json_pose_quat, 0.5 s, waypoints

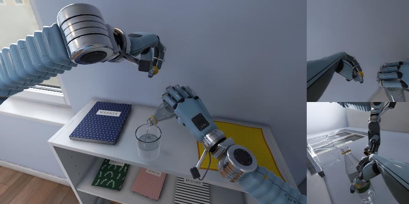R 551 75 124, 74 40 -54, 23 60 76, 59, tips 16 50 129, 25 124 127, 6 126 128, -11 125 122, -27 121 106. L 539 140 262, 31 -3 -95, -93 19 -31, 23, tips 17 -72 128, 25 -109 128, 7 -113 128, -11 -105 123, -28 -108 106. Camera 107 23 443, 80 21 -56, 26 -97 0
{"right": {"position": [0.551, 0.075, 0.124], "rotation": [0.331, 0.279, 0.831, 0.349], "gripper": 0.059, "thumb": [0.016, 0.050, 0.129], "index": [0.025, 0.124, 0.127], "middle": [0.006, 0.126, 0.128], "ring": [-0.011, 0.125, 0.122], "little": [-0.027, 0.121, 0.106]}, "left": {"position": [0.539, 0.140, 0.262], "rotation": [0.110, -0.627, 0.763, -0.110], "gripper": 0.023, "thumb": [0.017, -0.072, 0.128], "index": [0.025, -0.109, 0.128], "middle": [0.007, -0.113, 0.128], "ring": [-0.011, -0.105, 0.123], "little": [-0.028, -0.108, 0.106]}}

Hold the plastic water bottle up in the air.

{"right": {"position": [0.549, 0.075, 0.119], "rotation": [0.208, 0.340, 0.842, 0.364], "gripper": 0.044, "thumb": [0.016, 0.064, 0.129], "index": [0.024, 0.110, 0.126], "middle": [0.006, 0.117, 0.126], "ring": [-0.011, 0.121, 0.122], "little": [-0.027, 0.122, 0.106]}, "left": {"position": [0.539, 0.140, 0.263], "gripper": 0.008, "thumb": [0.018, -0.084, 0.124], "index": [0.024, -0.101, 0.126], "middle": [0.007, -0.105, 0.126], "ring": [-0.011, -0.106, 0.122], "little": [-0.028, -0.109, 0.106]}}
